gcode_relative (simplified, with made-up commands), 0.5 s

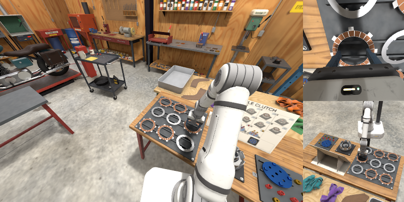R 526 -84 883, 0 0 -100, 33 94 -1, 80. Base. Camera 7 164 1584, 73 12 -68, 17 -99 0

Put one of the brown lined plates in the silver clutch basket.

G91 G1 X-50.6 Y-53.2 Z68.3 A0.1 B-0.1 C-1.0 S83.0
